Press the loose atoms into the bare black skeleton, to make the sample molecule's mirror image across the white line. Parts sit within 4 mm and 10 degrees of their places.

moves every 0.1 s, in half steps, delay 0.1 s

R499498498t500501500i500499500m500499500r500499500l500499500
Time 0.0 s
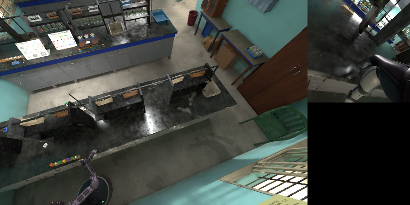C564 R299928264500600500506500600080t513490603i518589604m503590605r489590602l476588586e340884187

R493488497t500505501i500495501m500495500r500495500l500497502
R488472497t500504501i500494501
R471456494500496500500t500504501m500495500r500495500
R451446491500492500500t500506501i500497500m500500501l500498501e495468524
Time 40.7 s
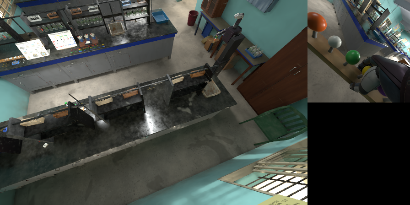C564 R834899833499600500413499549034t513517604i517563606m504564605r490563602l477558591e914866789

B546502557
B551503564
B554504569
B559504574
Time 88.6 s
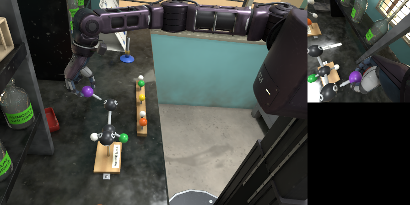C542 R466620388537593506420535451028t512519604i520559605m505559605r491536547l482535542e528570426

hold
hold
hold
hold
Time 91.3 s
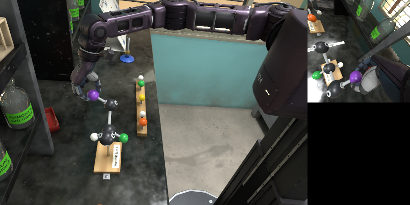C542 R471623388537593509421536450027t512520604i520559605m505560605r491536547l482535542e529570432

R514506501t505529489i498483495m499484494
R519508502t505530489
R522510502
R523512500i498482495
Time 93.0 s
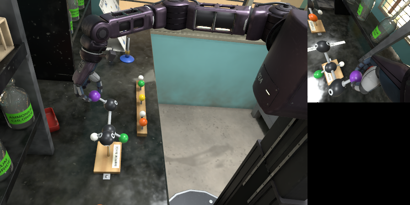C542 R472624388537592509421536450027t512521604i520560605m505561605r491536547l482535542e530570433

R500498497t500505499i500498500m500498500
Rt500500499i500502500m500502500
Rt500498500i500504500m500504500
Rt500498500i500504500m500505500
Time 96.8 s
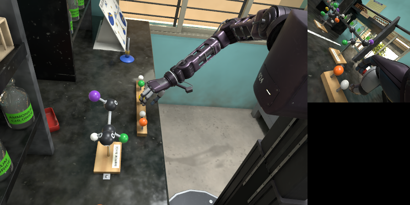C542 R518656420460590481426456450038t513514604i520564606m506565605r492534556l482532550e599595476

hold
R494520495t500504500i500496500m500496500
R488540493i500497500m500498500r500500499
R485552490i500497500m500496500r500499500
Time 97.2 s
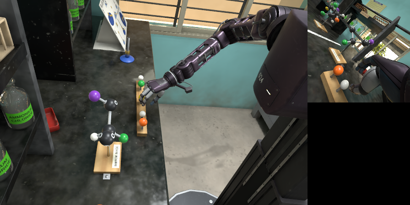C542 R517657420460590481426456450037t513515604i520564606m506564605r492534556l482532550e598596476

R486550492t500504500i500497500r500500499
R489542491t500499500i500499500m499500500r500500501
R492530494t500505499i500497499m500498499r500500499
R495514496t500499500i500501500m500499500r500500501
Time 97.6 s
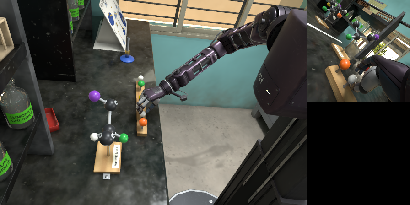C542 R515667419460590480426456450029t513519604i520560606m506561605r492534555l482532550e598605470

Rm500499500
hold
Rt500503500i500495500m500496500
hold
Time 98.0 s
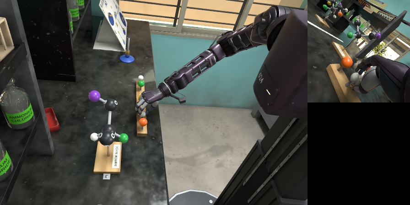C542 R514669419460590481426456450029t513518604i520560605m505560605r492534556l482532550e597607469

Ri500494500m500496501
Rt500503500i500494500m500496500
Rt500498500i500499500m500495500
Rm500495500
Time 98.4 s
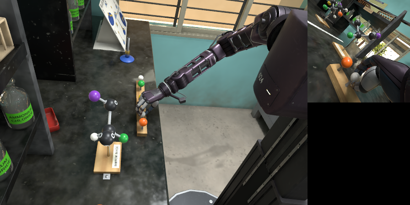C542 R514669419460590481426456450022t513521604i520555606m505556605r492534556l482532550e597607469

Rt500499500m500495500
Rt500505499i499496499m500500499r500500499
Rt500509499i499494499m500498499r500500498l500501499
Rm500499499r500500497l500500498
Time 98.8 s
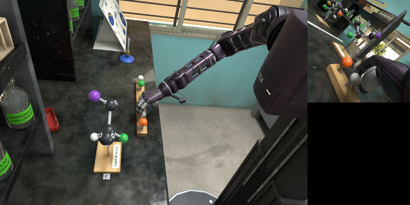C542 R514669419460590481426456450021t513519604i520554605m505552606r492534556l482532550e597607469

R500498497t501508499m500497499
R500488497t501509498i499494498m500496498r500500497l501500498
R500476497t501510498l501500498
R498468499t501511497i499492498m499495498r500500498
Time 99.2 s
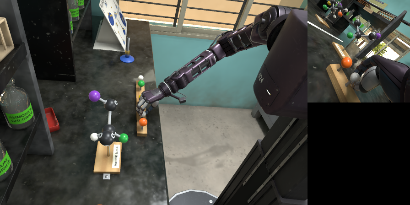C542 R514668418460590481426456450019t512521604i520553606m506552605r492534553l482532548e597606469

R498466499r500500498l500500498
R500460497r500500498l500500498
R500452497
R500444497t502511498m500497499r500500498l500501498
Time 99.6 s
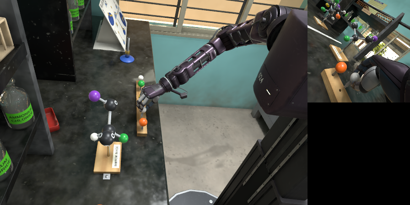C542 R514662418460590481426456450018t512521604i520553606m505551604r492533550l482533545e596601473

R498442499
R501448498e487452523
R501460498
R500476497r500501499l500501499
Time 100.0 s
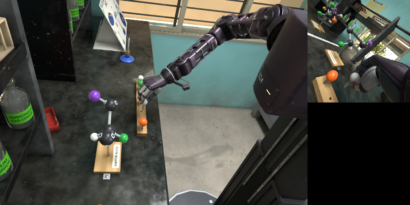C542 R514651419460590481426456450018t513521604i520553606m505551605r492533549l482534544e593591478

hold
R500498497
hold
Rr499501499
R500508497
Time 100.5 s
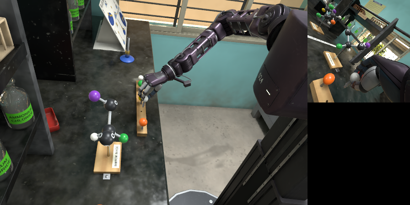C542 R514648419460590481426456450018t513521605i520553606m505551605r492534548l482535543e592589479

R500520497
R500536497
R500548497
R500556497
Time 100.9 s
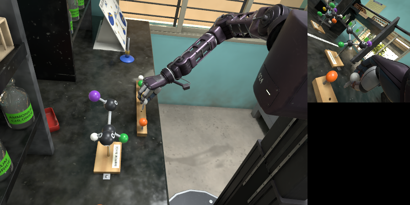C542 R514653418460590480426456450018t513521605i520553606m505551605r491535547l482535543e593592478

R501558498
R501552498i499492497m500498499r500501500
R501542498
R501530498
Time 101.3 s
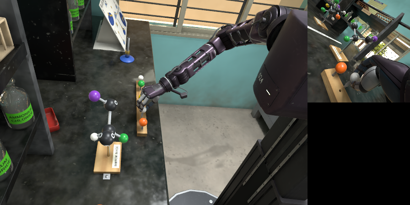C542 R514663418460590480426456450018t513521605i520553606m505551605r491535547l482535543e595601473

R501522498
R500514497
R500512497
R500510497
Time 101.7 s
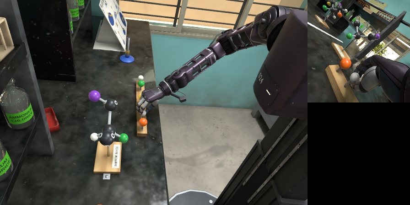C542 R514668419460590481426456450018t513521605i521552605m505551604r491536547l482535543e597605470

hold
Rt501512497i498492498m501498500
hold
hold
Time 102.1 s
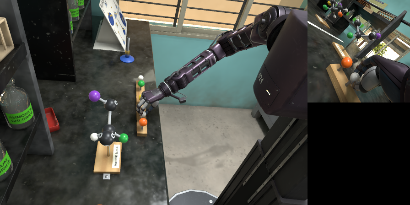C542 R514669419460590481426456450018t512521604i520553606m505551605r491536547l482535543e597606469

Rt501506499i499495499m500499500
Rt501500500i500500499m499500499
Rt500497500i500502499m499502499
Rt500496500i500504500m499504500
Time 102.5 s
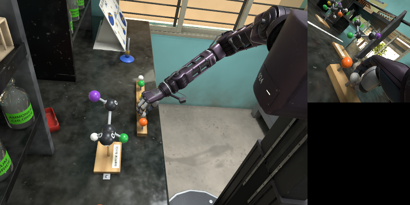C542 R514669418460590481426456450020t512520605i520554606m505552605r491536547l482535543e597606469

Rt500496500i500504500m500505500
Ri500505500m500506500r500500501l500500501
Rt500501500r500500503l500500502
Rr500499503l500499502
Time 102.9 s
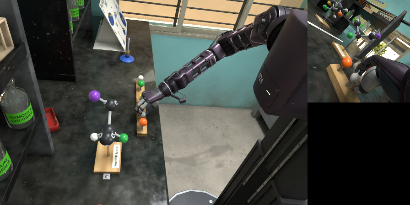C542 R514669418460590481426456450029t512516605i520559605m505557605r491536548l482535543e597606469

Rr500498505l501498505
R504498495r500499503l500499502
R505498494r500500503l500500502
Rr500500502l500500501
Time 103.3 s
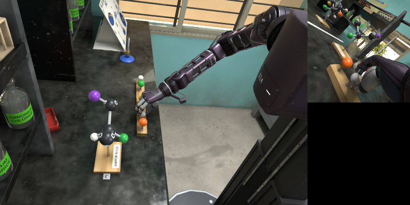C542 R514669418460590481426456450028t512518605i520560605m505559605r491534552l482533547e597606469

Rl501499502
Rt500506500i500495500m501496501r500499502l501499503
hold
Rm500496500
Ri500495500m500497500
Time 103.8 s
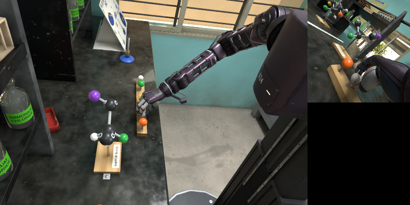C542 R515669418460590481426456450022t512522605i520557605m506557606r492534555l482532550e597606469

Rt500499500i500495500m500499499
Ri499495500
Rt501506499i499499500m500497499
Rt501513497i499498499m500495499r500501498l500501498
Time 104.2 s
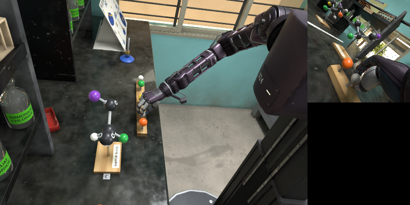C542 R515668418460590481426456450020t512521605i521553606m506556605r492533555l482532550e597606469

R498498499t501512497r500500497l501500498
R498488499t501511497i499496498m499495498
R500476497t501511497i499495498m499493497r500500498l501500498
R500468497r500500498
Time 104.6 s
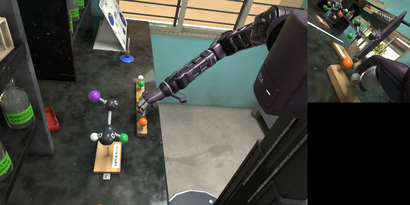C542 R515668418460590481426456450018t513524604i520554606m506556606r492534553l483533548e597606470

R500466497r500500498l500500498
R498458499r500500498l500500498
R498450499t500512497r500500498
R498444499i499495499r500500498l500500498
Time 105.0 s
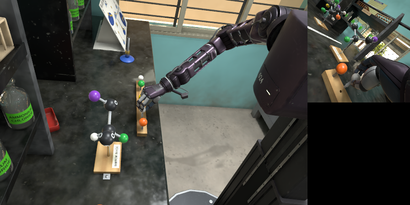C542 R515661418460590481426456450017t513524604i520553605m505555605r492533551l482533546e595600473

R500442497r500501498l500501498
R501450498
R501460498t501513496m500493497
R500476497i500494498r500501499l500501499
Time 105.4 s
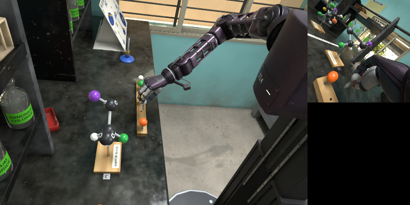C542 R515650418460590481426456450017t512524605i520553605m505555605r492534548l482533544e593591478

hold
hold
Rt500514496m500492497r500501499l500501500
hold
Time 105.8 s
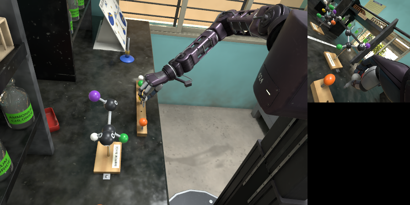C542 R515647418460590481426456450016t512524604i520553605m505555605r492535548l482534543e593589479

B500504500
B498516500
B497529500
B496534500
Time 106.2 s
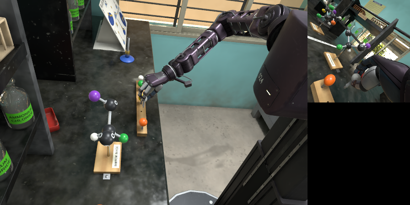C542 R515648417460590480426456450016t512525604i520552605m505555605r492536547l482535543e593589477

B498527500
hold
hold
hold
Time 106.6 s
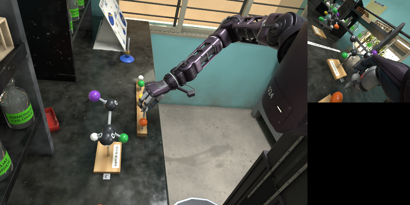C542 R515647403460590481426456449016t512525604i521552605m505555605r492536547l482535543e594589466

hold
hold
hold
hold
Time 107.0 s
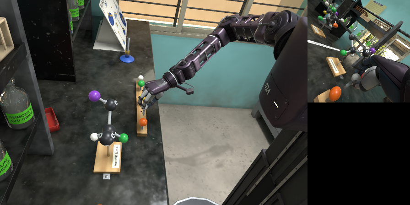C542 R515648406460590480426456450016t512525604i521552605m505555605r492536547l482535543e594589467

hold
hold
hold
hold
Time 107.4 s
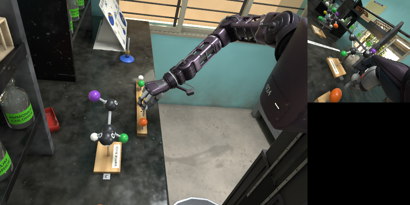C542 R515647406460590481426456450016t512525604i520552605m505555605r492536547l482535543e594589466

R495484483502502494500
R492470471504506485500t502514496
R482454455507510475500
R472448439509512466500
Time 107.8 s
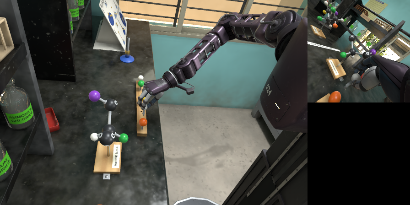C542 R514645403463591482423459451016t512525604i520552605m505555605r492536547l482535543e590586467

R458442424511512460500
R447440415511512457500
R436442414511512457500
R429448416511512460500
